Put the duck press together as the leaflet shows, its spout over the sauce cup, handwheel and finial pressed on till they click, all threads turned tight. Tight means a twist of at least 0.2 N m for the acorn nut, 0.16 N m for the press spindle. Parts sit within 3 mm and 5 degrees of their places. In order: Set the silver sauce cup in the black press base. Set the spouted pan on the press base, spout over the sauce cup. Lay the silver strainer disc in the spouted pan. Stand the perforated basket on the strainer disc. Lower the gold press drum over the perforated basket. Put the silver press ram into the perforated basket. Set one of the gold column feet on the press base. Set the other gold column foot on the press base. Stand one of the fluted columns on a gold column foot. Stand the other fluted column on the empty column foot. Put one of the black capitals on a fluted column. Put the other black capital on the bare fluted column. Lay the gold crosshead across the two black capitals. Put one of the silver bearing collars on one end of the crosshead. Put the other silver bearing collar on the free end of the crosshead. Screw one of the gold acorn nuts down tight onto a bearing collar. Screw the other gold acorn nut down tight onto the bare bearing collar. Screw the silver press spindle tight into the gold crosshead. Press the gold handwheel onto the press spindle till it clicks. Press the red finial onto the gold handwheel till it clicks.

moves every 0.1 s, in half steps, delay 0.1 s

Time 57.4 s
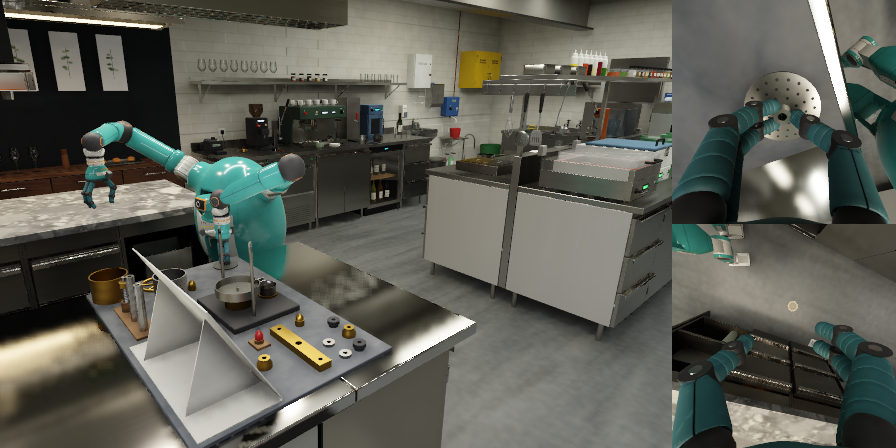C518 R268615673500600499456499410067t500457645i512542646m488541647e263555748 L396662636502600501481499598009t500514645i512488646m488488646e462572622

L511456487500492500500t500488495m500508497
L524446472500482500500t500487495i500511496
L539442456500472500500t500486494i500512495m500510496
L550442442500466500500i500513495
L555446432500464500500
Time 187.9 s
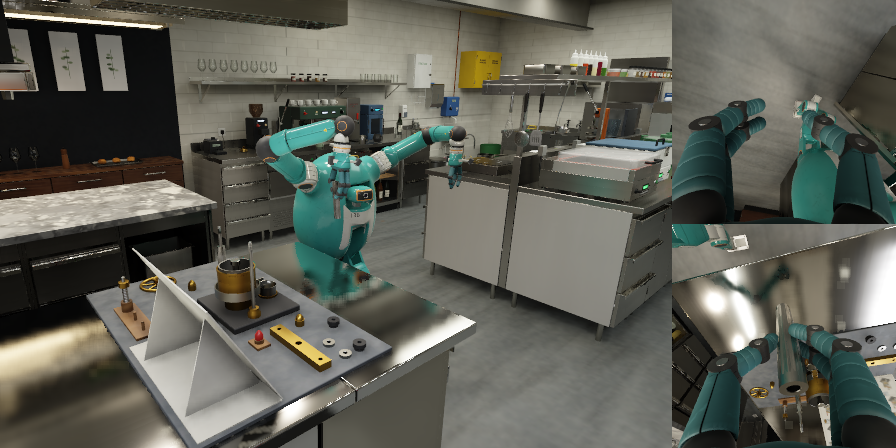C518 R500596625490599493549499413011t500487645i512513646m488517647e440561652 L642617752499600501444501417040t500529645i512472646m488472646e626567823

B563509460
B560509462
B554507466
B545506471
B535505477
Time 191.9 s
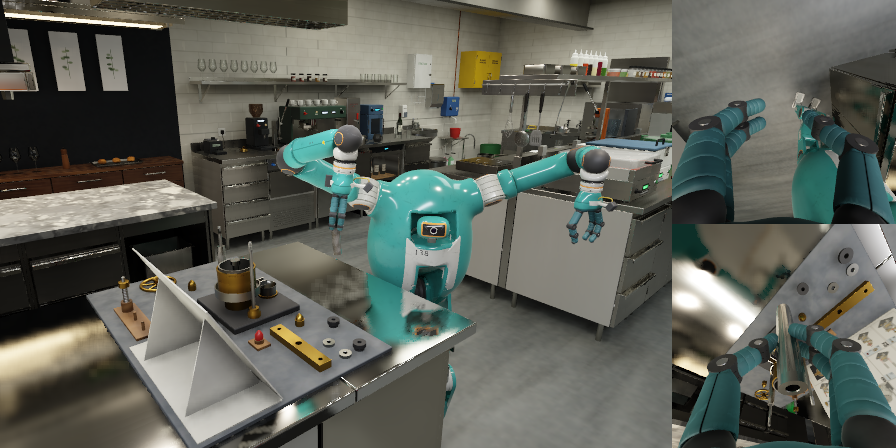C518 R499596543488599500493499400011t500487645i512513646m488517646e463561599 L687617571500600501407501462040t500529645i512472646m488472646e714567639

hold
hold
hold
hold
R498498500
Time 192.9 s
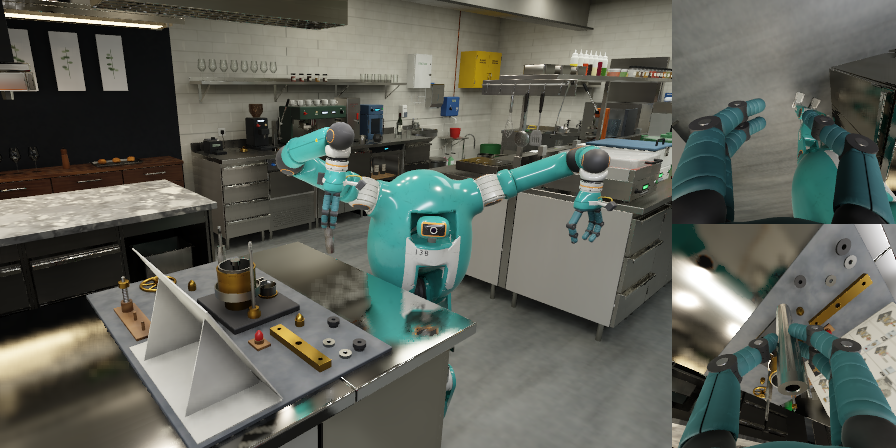C518 R490593540488599500493500400011t500487645i512513646m488517646e462562599 L687617571500600501407501462040t500529645i512472646m488472646e714567639

R410474475
R407470478e499494504
R407466480e505482503
R406464482e512476499
R406464484e517476494
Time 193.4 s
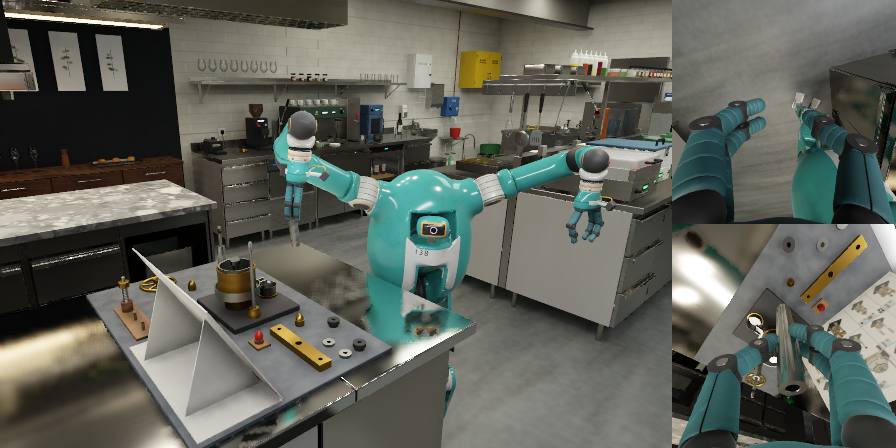C518 R465586534489599501492500400011t500487645i512513646m488517646e463560600 L687617571500600501407501462040t500529645i512472646m488472646e714567639

R409464488e524476487
R412466491e528480479
R423474497e526486478
R436486500
R460502503
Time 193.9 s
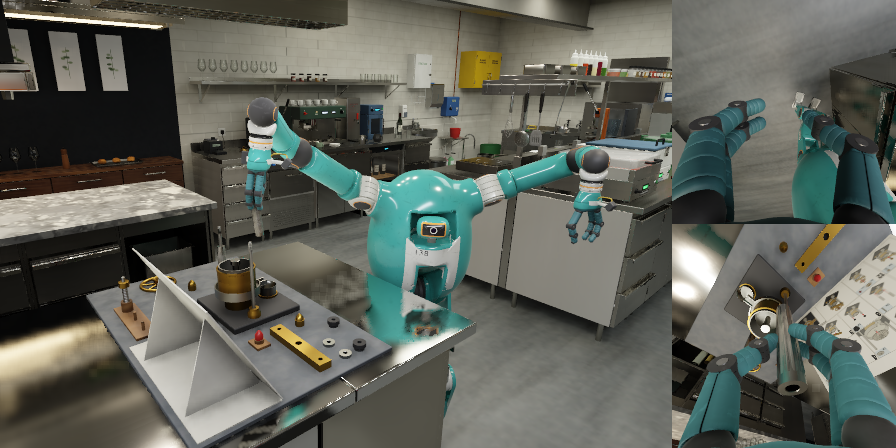C518 R443579532489599500492500400011t500486645i512513646m488517646e470556594 L687617571500600502407501462040t500529645i512472646m488472646e714568639

R482518502 L500500500
hold
R500504500500498502500
hold
hold
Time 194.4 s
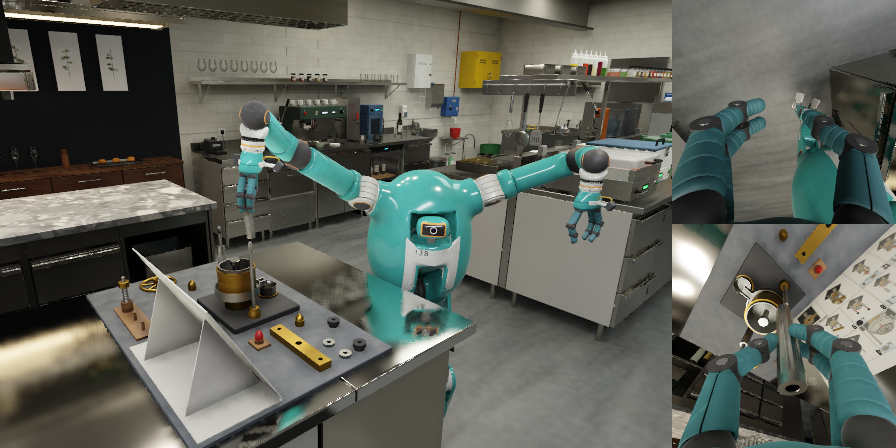C518 R441581533488599500494500400011t500486645i512513646m488517646e468557595 L687617571500600501407501462040t500529645i512472646m488472646e714568639

R503500497494502508500
R507502496489502515500
R508502498492500512500
R504502499
hold
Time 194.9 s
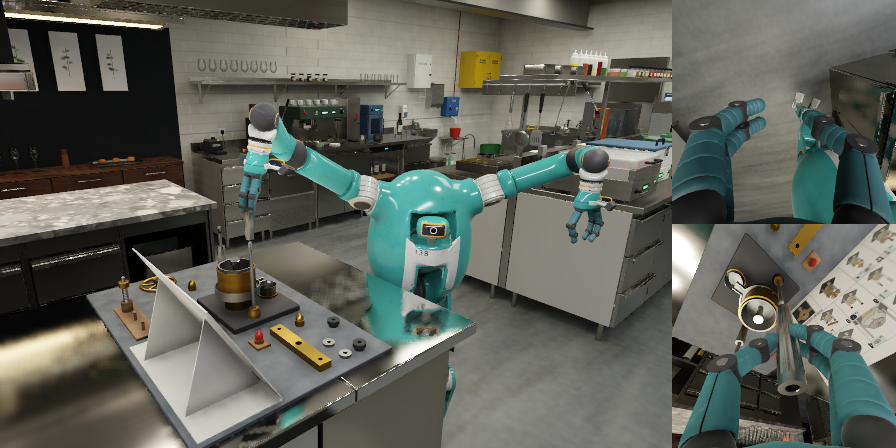C518 R442582532480598496493494400011t500486645i512513646m488517646e465558600 L687617571500600501407501462040t500529645i512472646m488472646e714568639

hold
hold
hold
hold
R500502502502500500500
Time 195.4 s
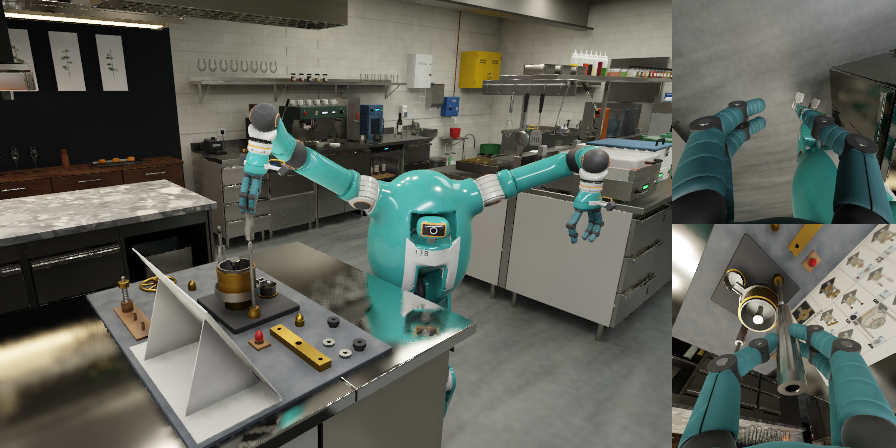C518 R442582532480598496493494400011t500486645i512513646m488517646e465558600 L687617571500600501407501462040t500529645i512472646m488472646e714568639

R499504504
R498506502
R500506502
R500508500
R500508500
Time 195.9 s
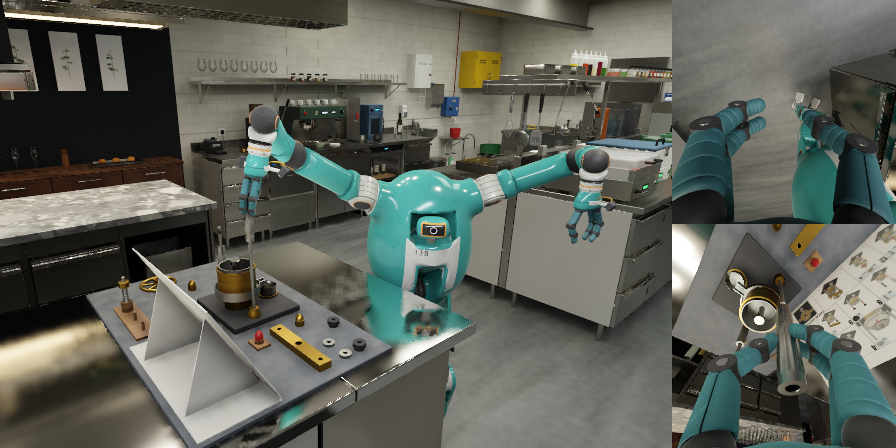C518 R442584533480598497493495400011t500486645i512513646m488517646e464558601 L687617571500600501407501462040t500529645i512472646m488472646e714568639

R500508500
R500508500
hold
R500502500
hold
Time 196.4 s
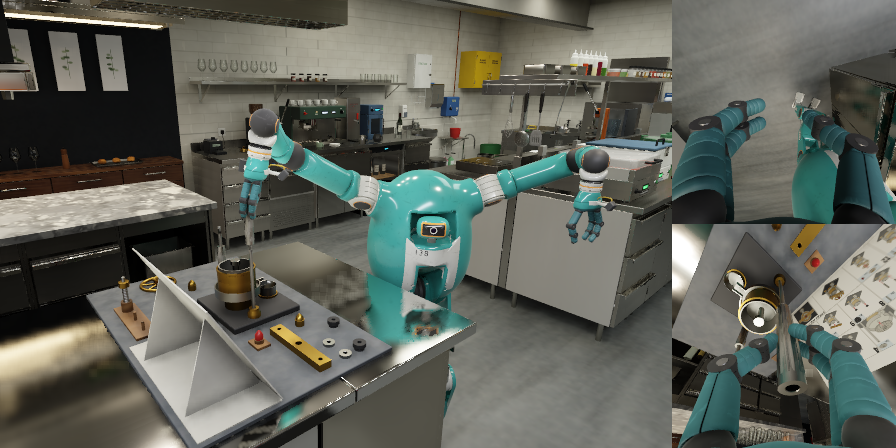C518 R442585532480598496493495400011t500486645i512513646m488517646e463559601 L687617571500600501407501462040t500529645i512472646m488472646e714568639

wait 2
R502508500
R502516498
R500518500
R500516500
R500514500500500498500
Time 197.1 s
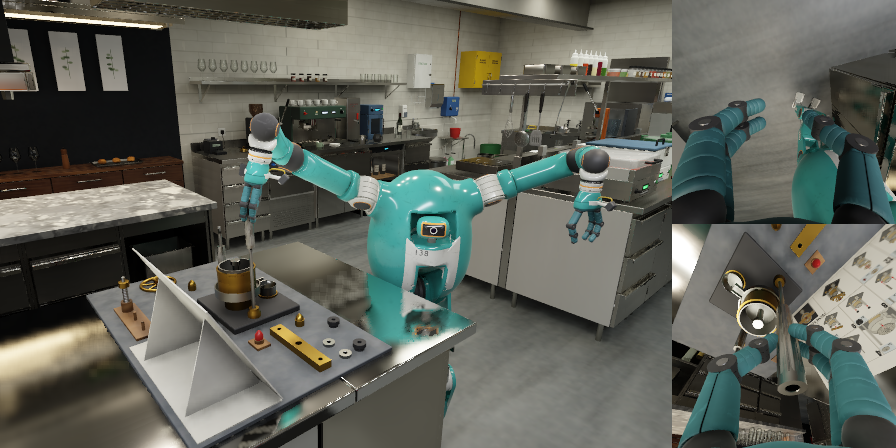C518 R442589532480598497493495400011t500486645i512513646m488517646e461561602 L687617571500600501407501462040t500529645i512472646m488472646e714568639

R502510500
R500506500
R500502500
hold
hold
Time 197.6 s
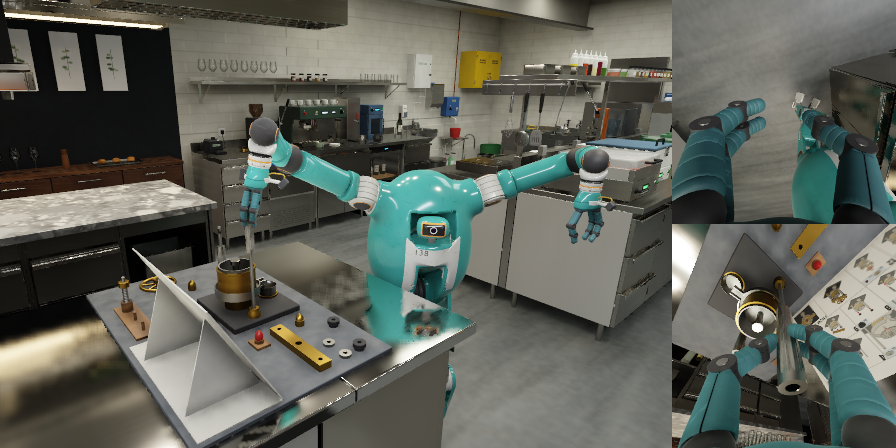C518 R442591532481598496493495400010t500487645i512512645m488517646e461561602 L687617571500600501407501462040t500529645i512472646m488472646e714568639

R500508500
R500520500
R500534500
R500544500
R500548500
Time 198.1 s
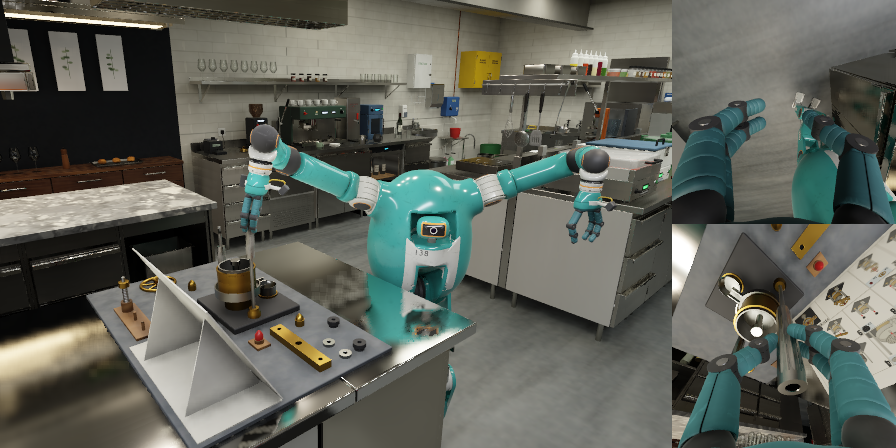C518 R442598532481598497493495400010t500487645i512511645m488517646e458564604 L687617571500600501407501462040t500529645i512472646m488472646e714568639

R498550500e488512511
R500550502e489510513
R500548502500500502500e490510510
R502542500500500510500
R502536500500500516500
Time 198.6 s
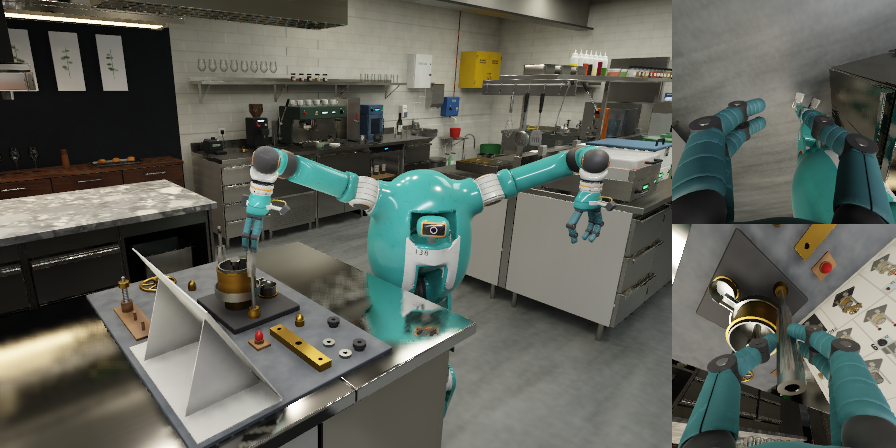C518 R442611532478598497493495400010t500486645i512511645m488517646e456567607 L687617571500600501407501462040t500529645i512472646m488472646e714567639

R502534500500500520500
R502534500503502522500t500518492i500491496m500478489
R502534500503502522500
R502536500500500520500
R500548500501500514500
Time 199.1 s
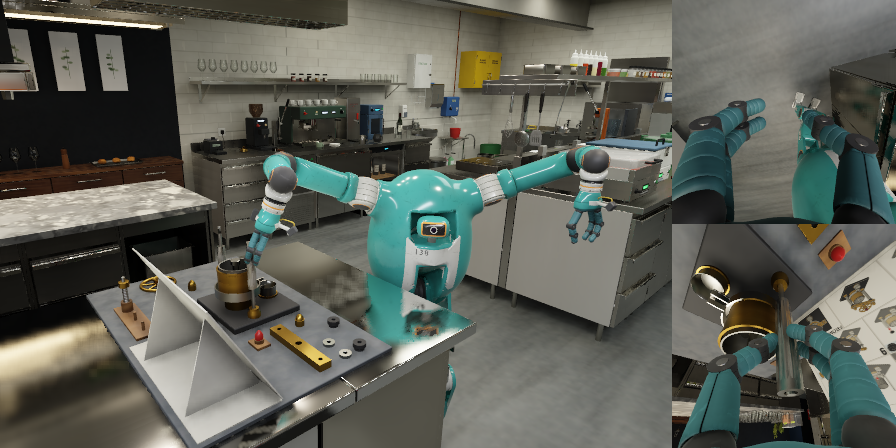C518 R443620532460592498493495400010t500486646i512511644m488517646e455569606 L688617571500600501407501462040t500529645i512472646m488472646e714567639

R498558502i500493498
R498552502
R498538502
R498526500
R498516500
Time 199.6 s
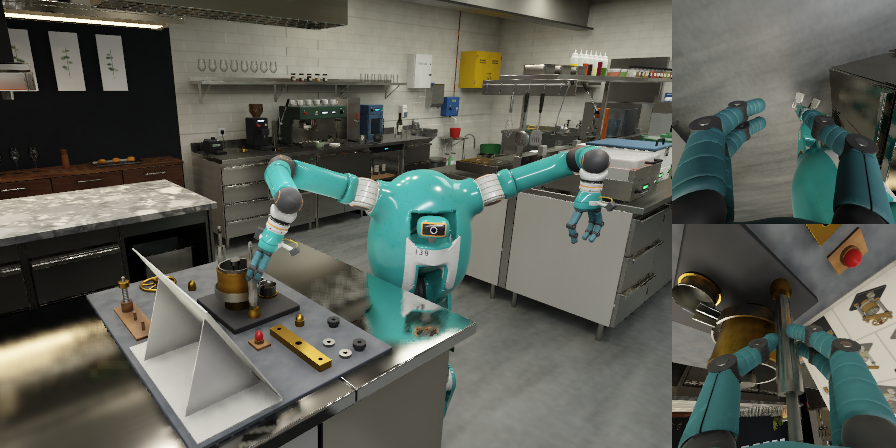C518 R443632532458591499493495400010t500486645i512510644m488517646e455571605 L687617571500600501407501462040t500529645i512472646m488472646e714567639

R498512502
R498508502
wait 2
R498502500t500510496i500497499m500488495
Rt500499500i500499500m500499500
Rt500498500i500502500m500501500
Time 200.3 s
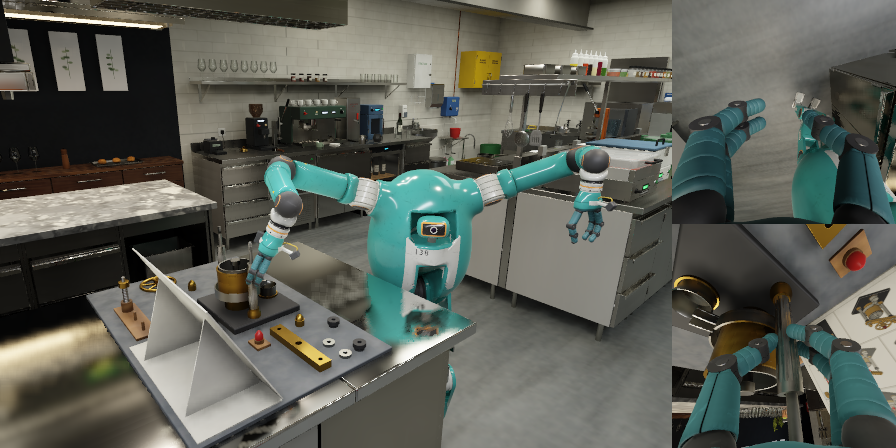C518 R443633532458591499493495400012t500485646i512511644m488518647e455572605 L688617571500600501407501462040t500529645i512472646m488472646e714567639

Rt500497500i500503500m500502500
Rt500497500i500505501m500503500
Rt500490500i500510502m500508500
Rt500485500i500518502m500515500
Rm500511500
Rm500505500
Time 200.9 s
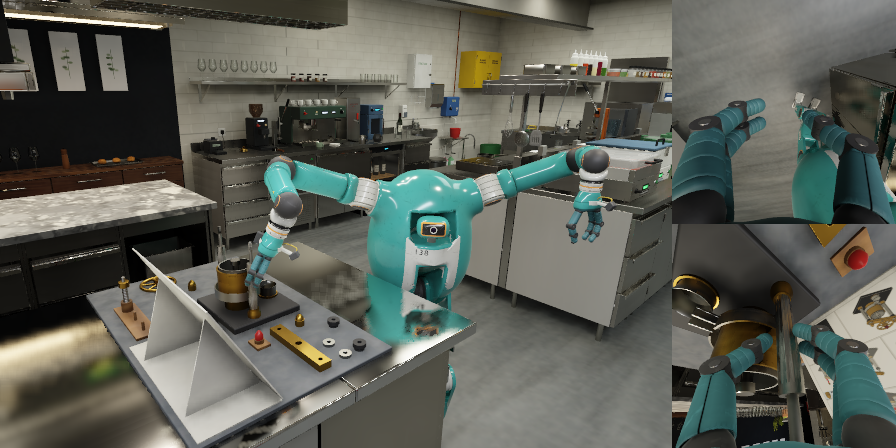C518 R442634532458591499493496400036t500473646i512523646m488529647e455572605 L687617571500600501407501462040t500529645i512472646m488472646e714567639

hold
hold
hold
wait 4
R504490501
R513472501e502488502
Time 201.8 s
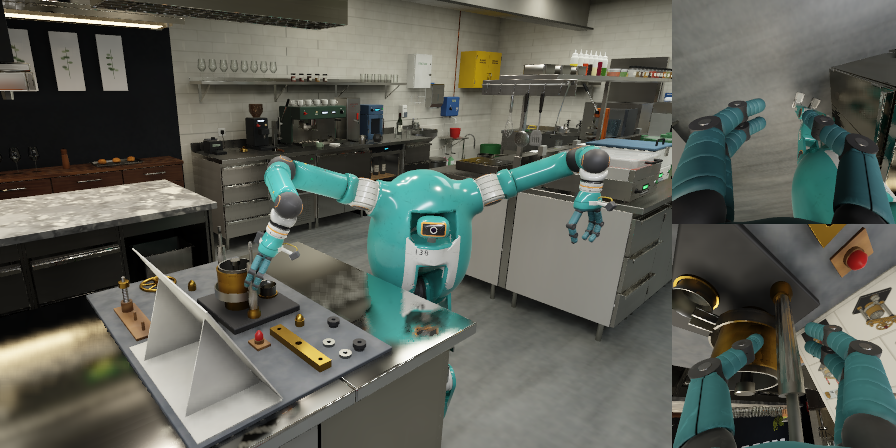C518 R442633532458591499493496400046t500468646i512531646m488531647e455571605 L687617571500600501407501462040t500529645i512472646m488472646e714567639

R530462495499498496500e507482494
R551466482500494490500
R571480470501492487500
R585492460501492485500
R591508457501492485500
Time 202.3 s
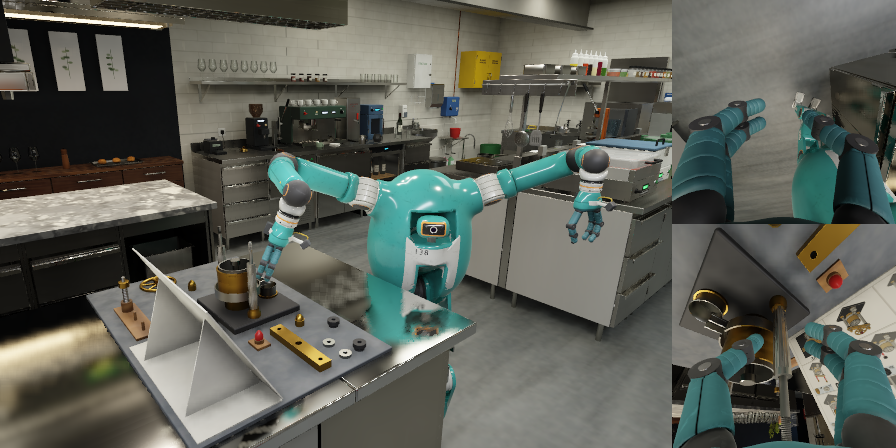C518 R456626527464593497497496400046t500468646i512531646m488531647e459567600 L687617571500600501407501462040t500529645i512472646m488472646e714567639

R590516455501490485500e538488450
R588522456503490485500
R590524455503492485500
R589528458501492485500
R587534458501490485500
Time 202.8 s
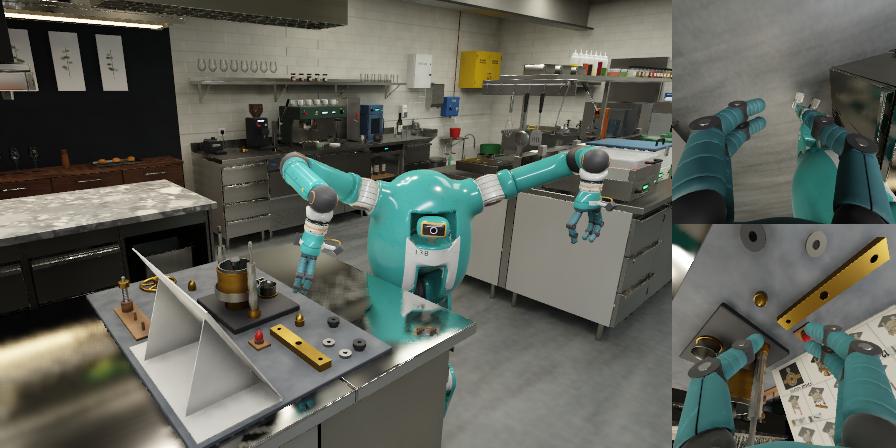C518 R481631515477597497505498400046t500468646i512531646m488531647e470567585 L687617571500600501407501462040t500529645i512472646m488472646e714567639

R585538458503490485500
R583540457503492485500e548518450
R581544459503492485500e547522455
R578550462502490483500e545530455
R566552467503490485500
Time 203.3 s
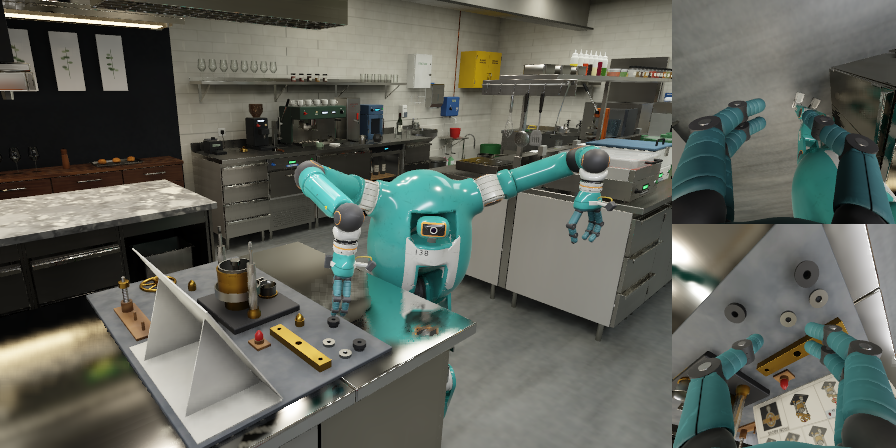C518 R504642504491600498513499401046t500468646i512531646m488531647e483573572 L687617571500600501407501462040t500529645i512472646m488472646e714567639

R550550475501492487500
R533544484502494489500
R515536493501496494500
R503524497
hold
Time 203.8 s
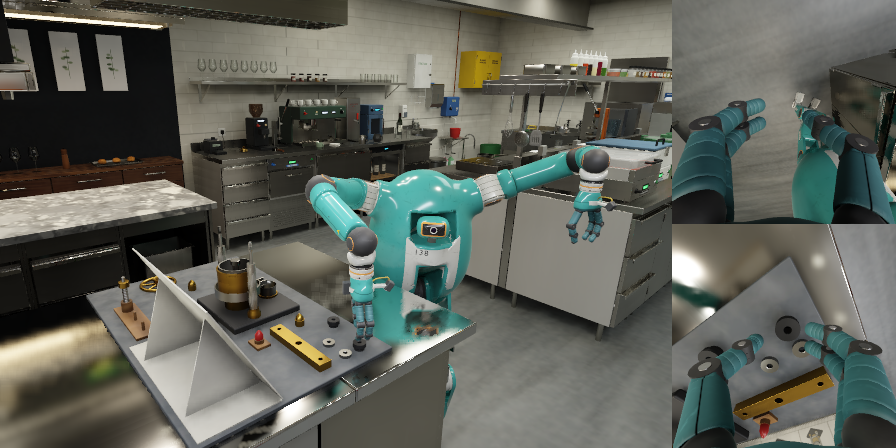C518 R514653499500600500519500402046t500468646i512531646m488531647e488580567 L687617571500600501407501462040t500529645i512472646m488472646e714567639

hold
R500500500
hold
R498504498
R497512497
R499518496
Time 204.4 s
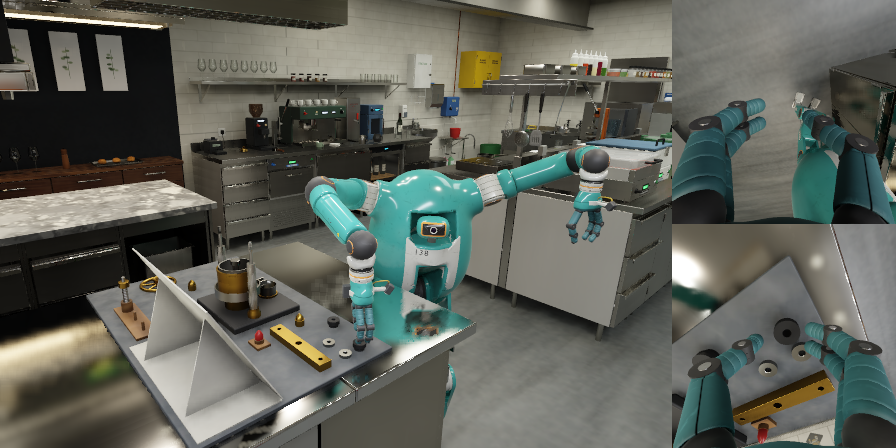C518 R513655499500600499519499402046t500468646i512531646m488531647e488581567 L687617571500600501407501462040t500529645i512472646m488472646e714567639

R500522498
R500520498
R500516500
R500510500
hold
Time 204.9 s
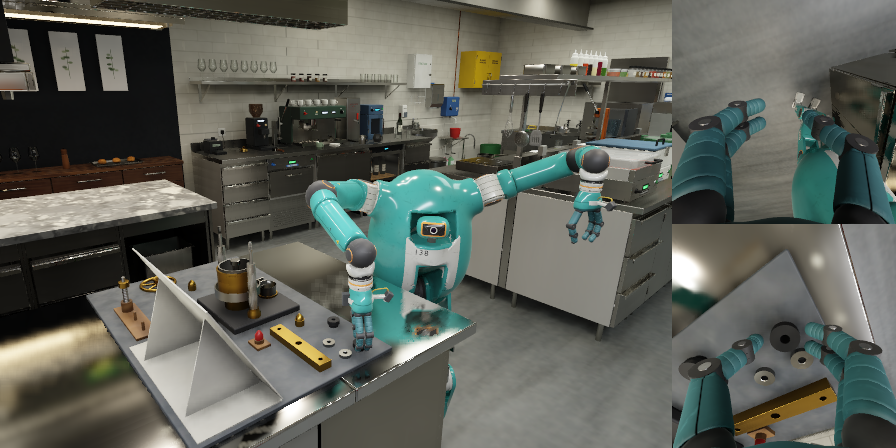C518 R513660498500600499519499402046t500468646i512531646m488531647e488584566 L687617571500600501407501462040t500529645i512472646m488472646e714567639

hold
hold
Rt500505500i500496501m500494500
hold
Rt500505500i500495500m500494500
Rt500506500i500494500m500494500
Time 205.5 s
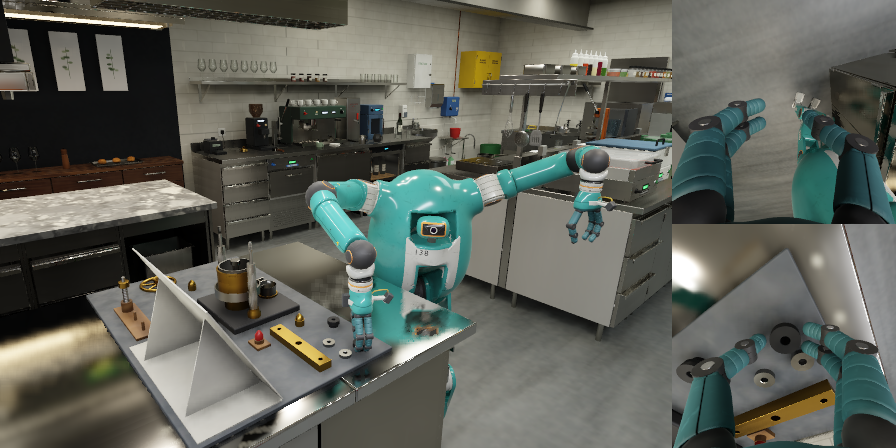C518 R513660498500600499519499402036t500473646i512527647m488525647e488584566 L687617571500600501407501462040t500529645i512472646m488472646e714567639

Rt500505500i500494500m500494500
Rt500505500i500494500m500494500
Ri500494500m500494500
Rt500500499i500494500m500499500
Rt500505498i500496498m500495498
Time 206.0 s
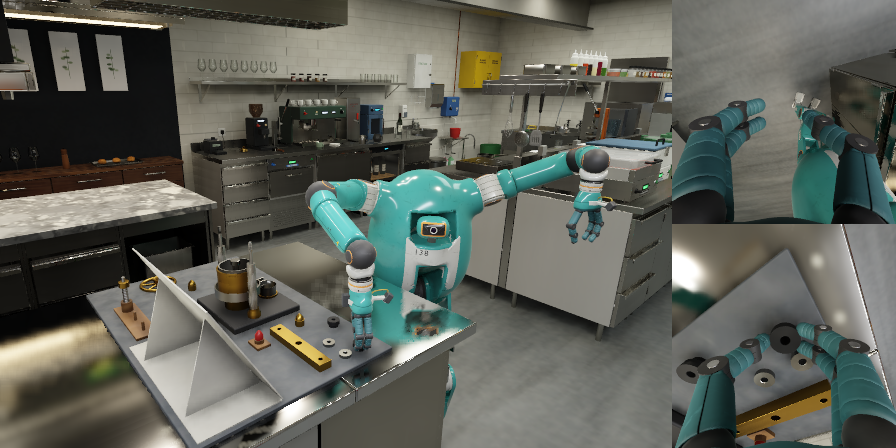C518 R513660498500600499519499402028t500476646i512521647m488521648e488584566 L687617571500600501407501462040t500529645i512472646m488472646e714567639

Rt500513495i500492496m500490496
Rt500520493i500489495m500486495
Rt500516495i500491497m500489496
hold
Rt500514495
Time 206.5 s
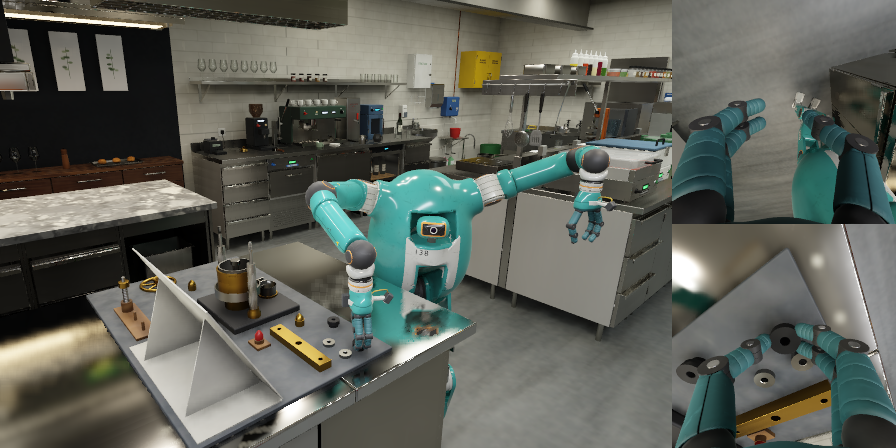C518 R513660498500600499519499402025t500478645i512520646m488521647e488584566 L687617571500600501407501462040t500529645i512472646m488472646e714567639

Rm500488496
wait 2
R500486500
R500470500
R497448503500502500500e498470509
R489434505500506500500e495462513
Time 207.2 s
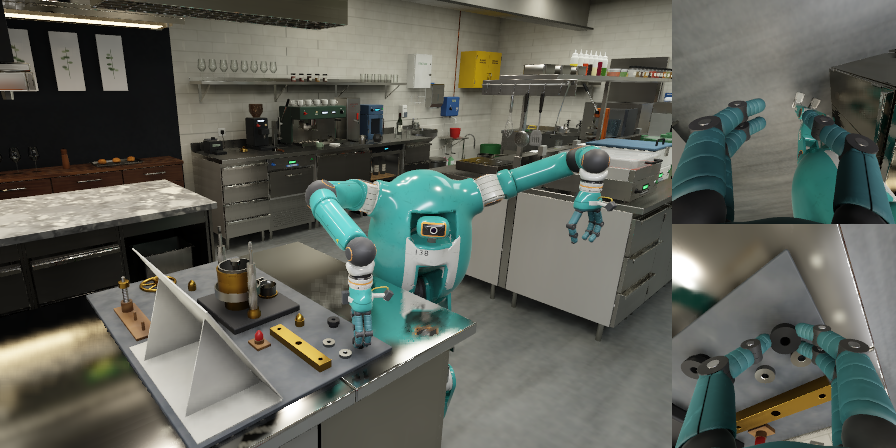C518 R513656498500600499519499402025t500478645i512520646m488521647e488581567 L687617571500600501407501462040t500529645i512472646m488472646e714567639

R470420513500510500500t500516495i500489497m500486496
R453414521500512500500t500518494i500488496m500485495
R442416523500514500500t500519492i500486495m500483494
R436420527500514500500
R433424529500514502500
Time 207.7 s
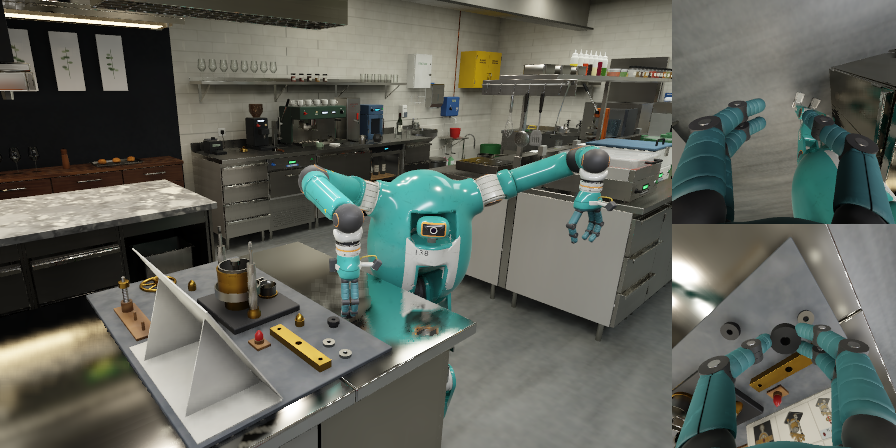C518 R502634503500600499508499400024t500479645i512520646m488521647e479571576 L687617571500600501407501462040t500529645i512472646m488472646e714568639

R431426530500514502500t500518493e471470537
R429428530502514500500e474472541
R427430533502516500500
R425436533502516500500
R423434534500516500500
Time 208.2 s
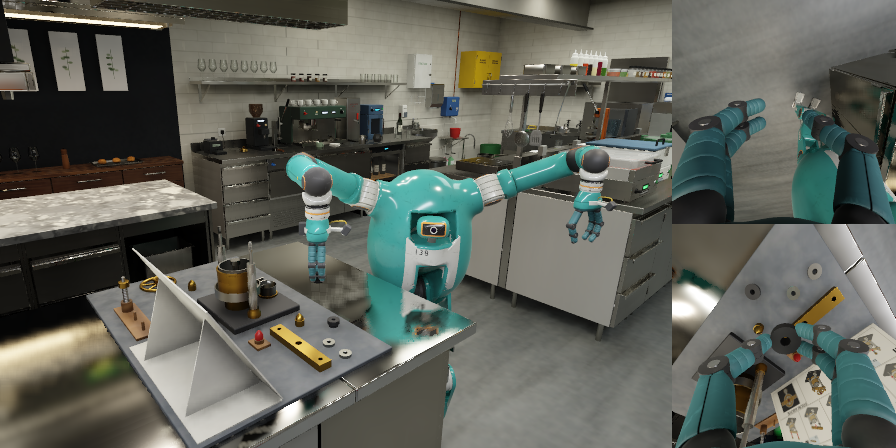C518 R483615512500600499495499400024t500479645i512520646m488521647e471565586 L687617571500600502407501462040t500529645i512472646m488472646e714567639

R422438536500516502500
R420440536500516502500
R418444537500516500500
R417450539500518500500
R415456540500518502500e492488518
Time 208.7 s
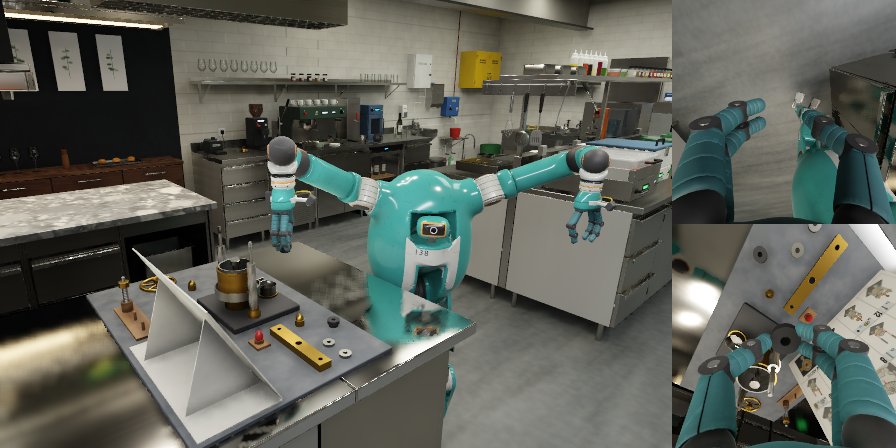C518 R461599522501600499479499402024t500479645i512520646m488521647e466563594 L687617571500600501407501462040t500529645i512472646m488472646e714567639

R417466539500518502500
R428484537500514502500
R441502530
R463516519500502500500
R483522508500502500500
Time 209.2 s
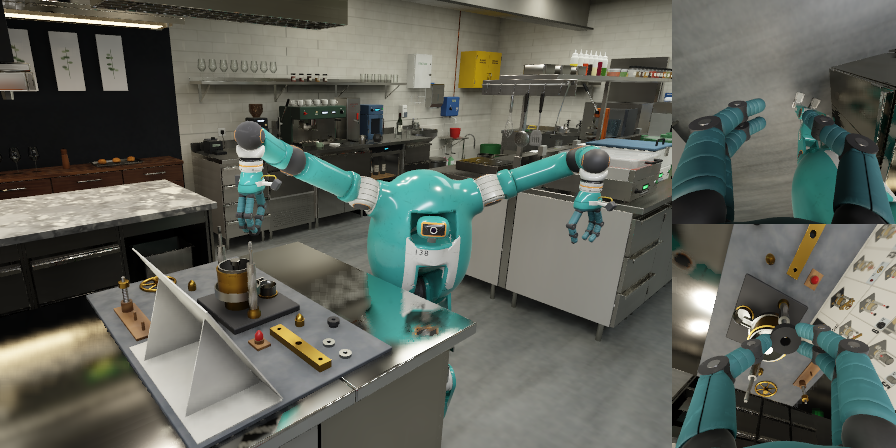C518 R442594531500600499468499405024t500479645i512520646m488521647e463563598 L687617571500600501407501462040t500529645i512472646m488472646e714567639

R497516503
hold
R500500500
hold
hold
R500502500
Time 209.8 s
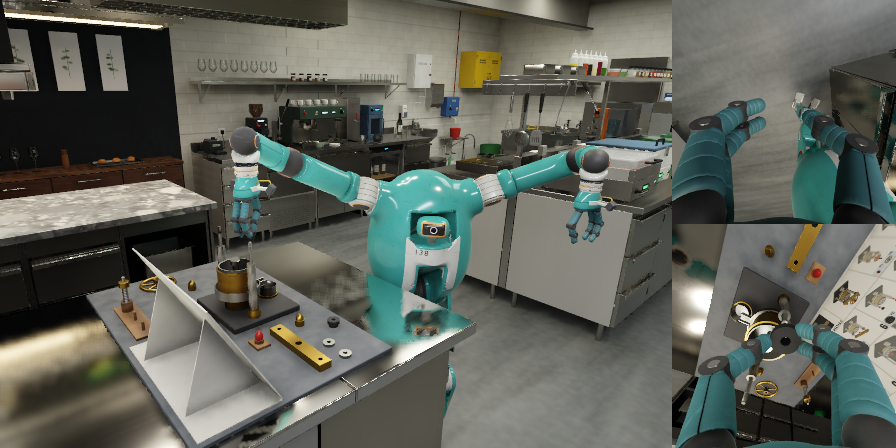C518 R441597532500600499468499405024t500479645i512520646m488521647e461564599 L687617571500600501407501462040t500529645i512472646m488472646e714567639

R502506500
R500508500
R500508500
R500508500
R502508500
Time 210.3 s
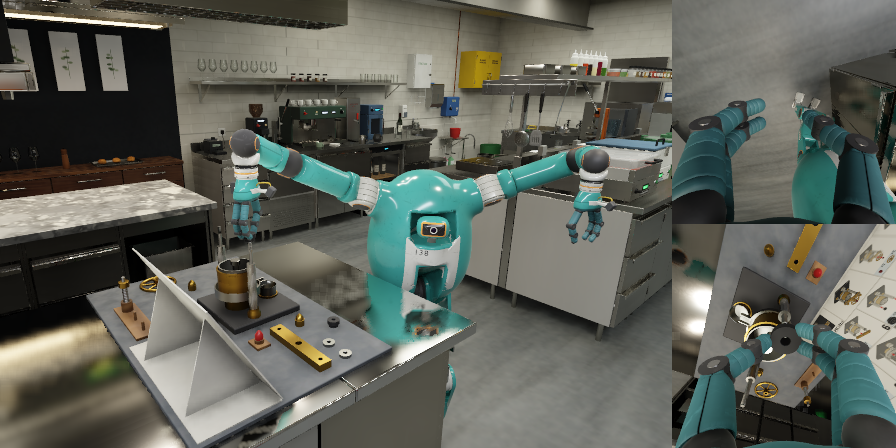C518 R441599532500600499467499405024t500479645i512520646m488521647e461565600 L687617571500600501407501462040t500529645i512472646m488472646e714567639

R500508500
R500508500
hold
R500502500
R500500500
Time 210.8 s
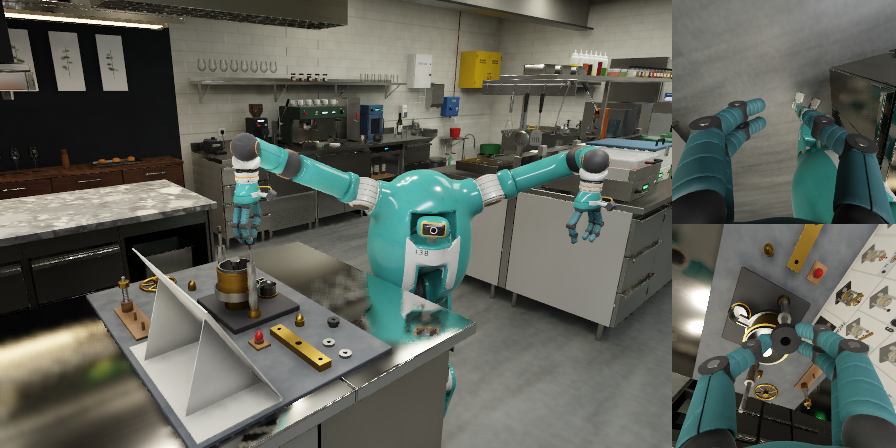C518 R441601532500600499468499405024t500479645i512520646m488521647e460565600 L687617571500600501407501462040t500529645i512472646m488472646e714567639

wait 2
R500508500
R500516500
R500518500
R500516500
R500512500
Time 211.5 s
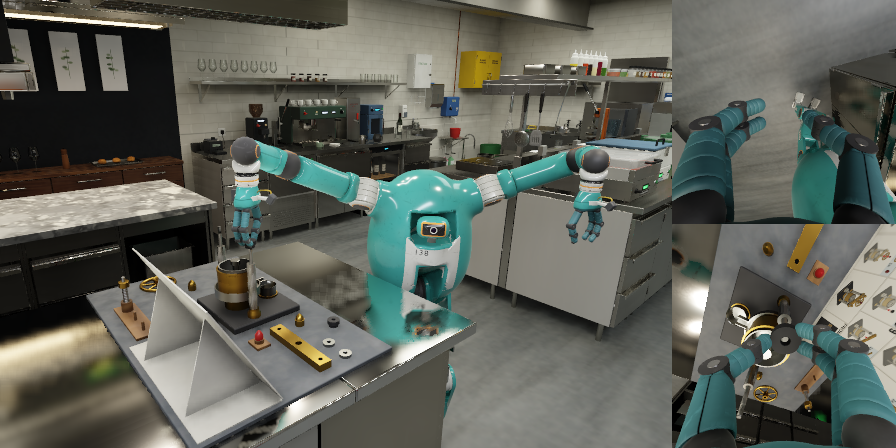C518 R441604532500600499467499405024t500479645i512520646m488521647e459567601 L687617571500600501407501462040t500529645i512472646m488472646e714567639

R500510500
hold
R500502500
hold
hold
R500512502
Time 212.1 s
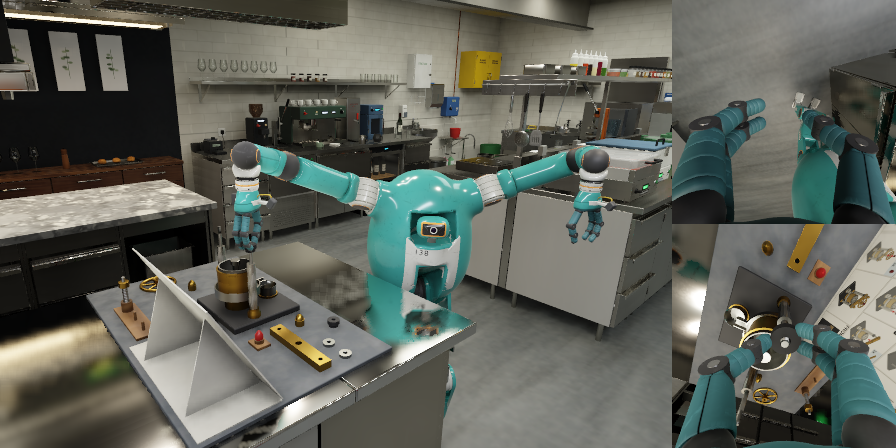C518 R441606532500600499468499405024t500479645i512520646m488521647e458567602 L687617571500600501407501462040t500529645i512472646m488472646e714567639

R500526502
R500532500
R500530498
R500522500
R500514500
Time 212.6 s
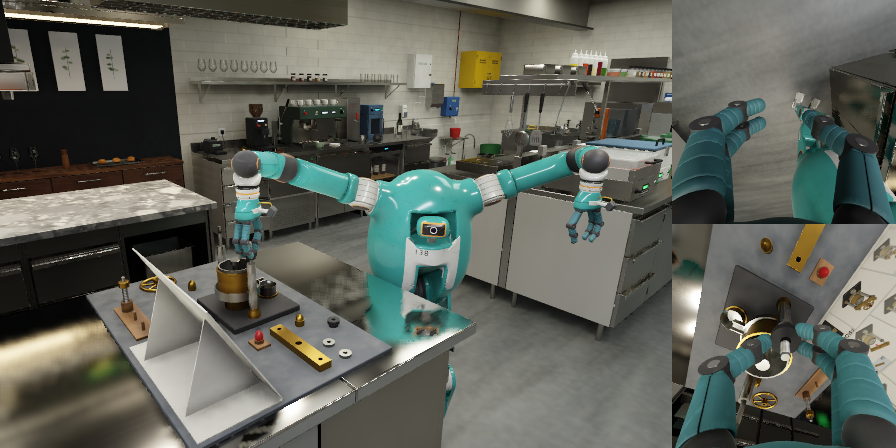C518 R441614532500600499467499405024t500479645i512520646m488521647e456570603 L687617571500600501407501462040t500529645i512472646m488472646e714567639

R500510500
R500508500
R500504500
hold
hold
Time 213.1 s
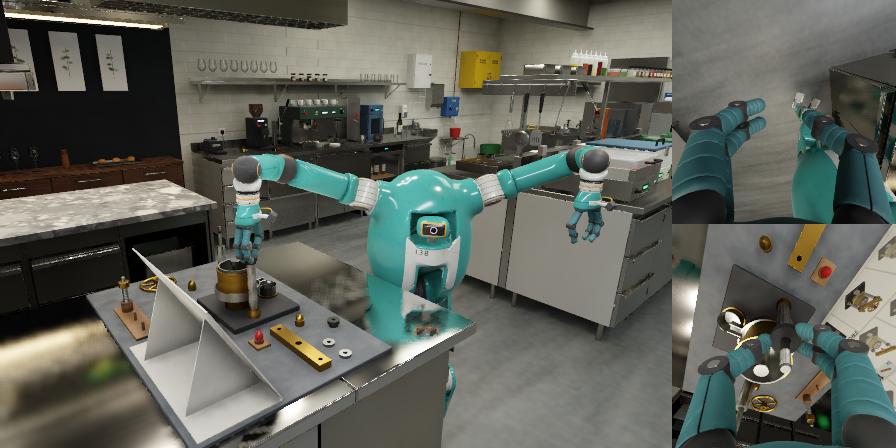C518 R441615532500600499467499405024t500479645i512520646m488521647e456570603 L687617571500600501407501462040t500529645i512472646m488472646e714567639

Rt500509497i500493498m500491497
Rt500499500i500499500m500499500
Rt500499500i500502500m500502500
Rt500498500i500503500m500503500
Rt500497500i500504500m500504500
Rt500492500i500509500m500508500
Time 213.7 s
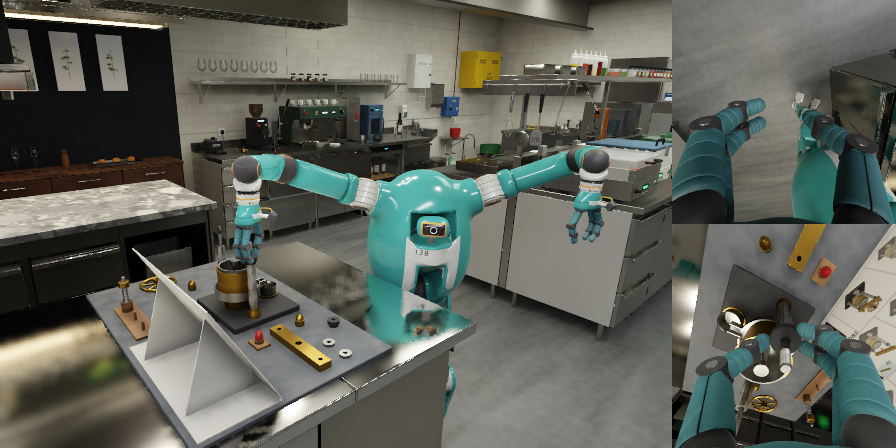C518 R441615532500600499467499405032t500475645i512523647m488525647e456570603 L687617571500600501407501462040t500529645i512472646m488472646e714567639

Rt500492500
hold
hold
hold
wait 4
R500490500e503490497
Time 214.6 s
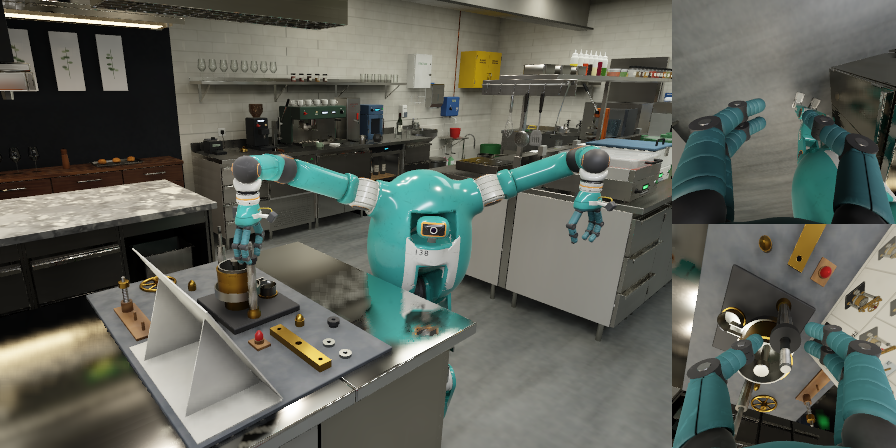C518 R441615532500600499467499405046t500468645i512531647m488531647e456570603 L687617571500600501407501462040t500529645i512472646m488472646e714567639

R500474500
R515466501500490502500
R539478499503474503500
R563496498501464506500
R577518495501462506500
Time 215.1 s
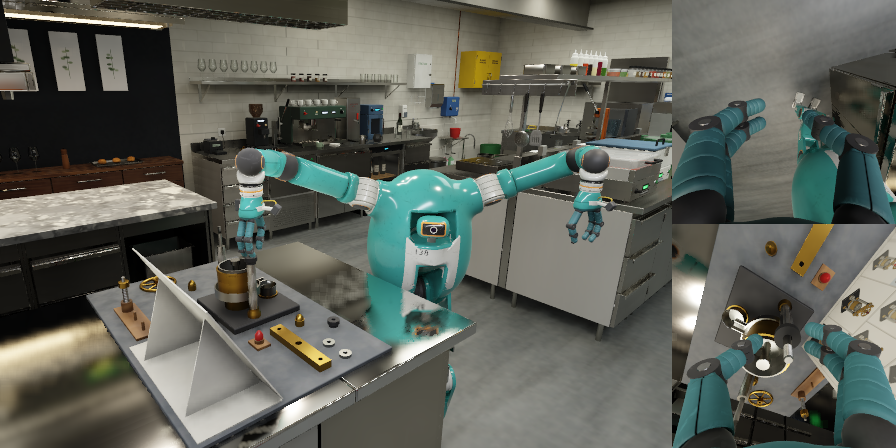C518 R446610531498600500480500402046t500468645i512531647m488531647e457568604 L687617571500600502407501462040t500529645i512472646m488472646e714567639

R581534494501464504500
R580546490501468504500
R577552489500472502500e504496491
R577554487500474502500
R575554487498476502500
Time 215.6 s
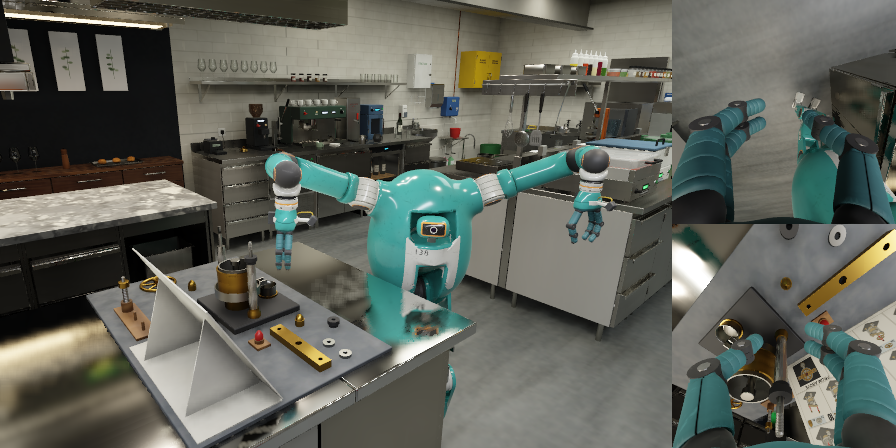C518 R468621529494600499510500401046t500468645i512531647m488531647e458568602 L687617571500600502407501462040t500529645i512472646m488472646e714567639

R573558488498476502500
R571560486498478502500
R568560485498478502500
R562556486500480500500
R553546488500484500500
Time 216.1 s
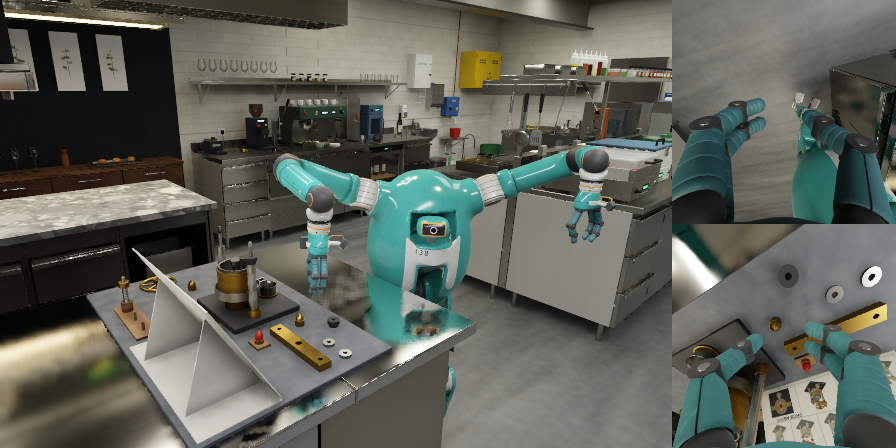C518 R488638525491600497533500406046t500468645i512531647m488531647e463569593 L687617571500600501407501462040t500529645i512472646m488472646e714567639

R539536491498488500500e517502476
R528526496498492500500e513498485
R518516498
R508506498500498500500
hold
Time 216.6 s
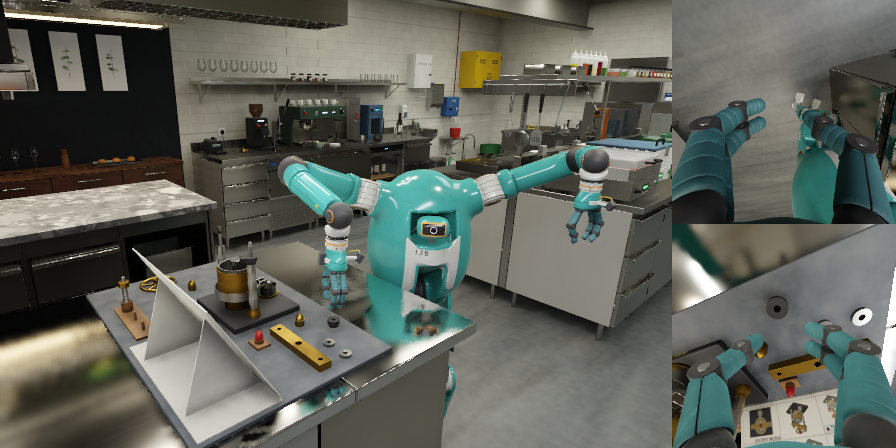C518 R495644523490599495539500408046t500468645i512531647m488531647e466570589 L687617571500600501407501462040t500529645i512472646m488472646e714567639

hold
hold
B501501495
B506505481
R500500500 B512509463
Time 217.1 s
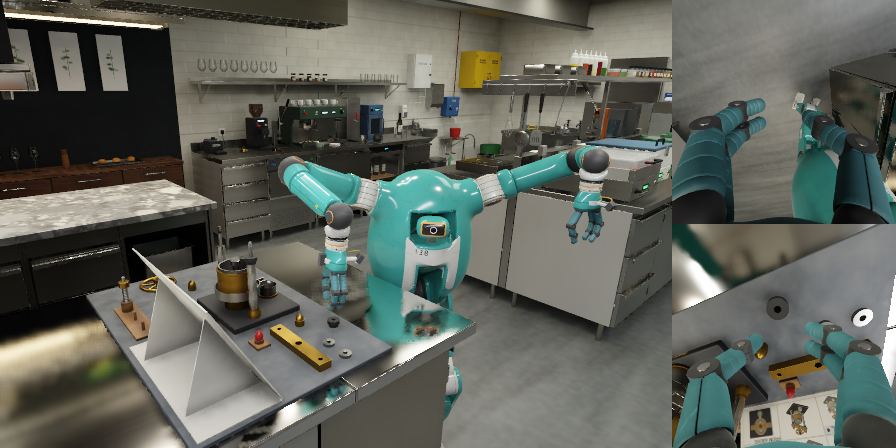C518 R493644525490599495537499407046t500468645i512531647m488531647e465569591 L686617568500600501407501464040t500529645i512472646m488472646e714567636

B517512449
B518513446
B515511454
B509507470
hold
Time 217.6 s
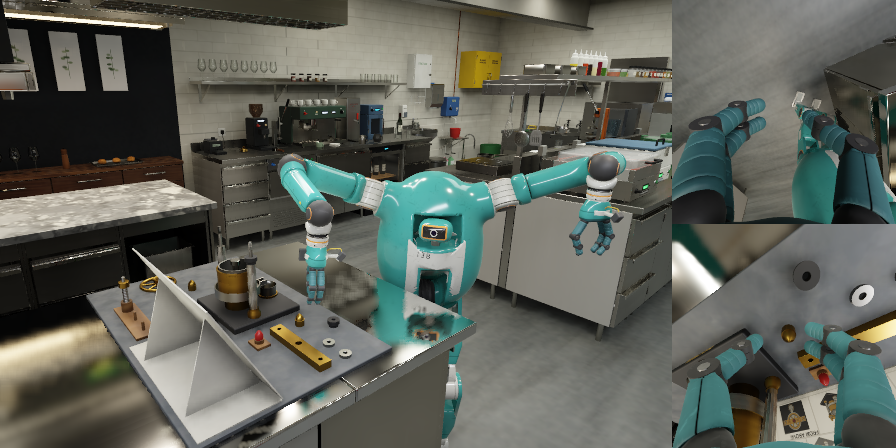C518 R480644533489599497521500402046t500468645i512531647m488531647e463570604 L678617543500600502402501480040t500529645i512472646m488472646e716567606

hold
hold
hold
hold
hold
